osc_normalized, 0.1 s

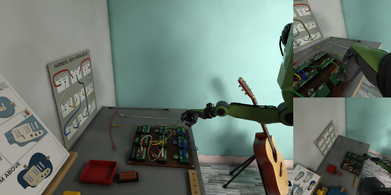R 494 -142 865, 52 51 -68, 73 -69 5, 10, tips 18 29 106, 18 65 108, 7 43 68, -10 41 60. Base. Camera 273 776 1412, 41 -83 -38, -90 -44 -2

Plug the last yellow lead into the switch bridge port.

[0.038, -0.043, 0.104, -0.020, -0.002, -0.017, 0.79, 0.000, 0.000, 0.000, 0.000, 0.000, 0.000, 0.000, -0.003, 0.012, 0.000, 0.003, 0.008, 0.000, 0.000, 0.000]
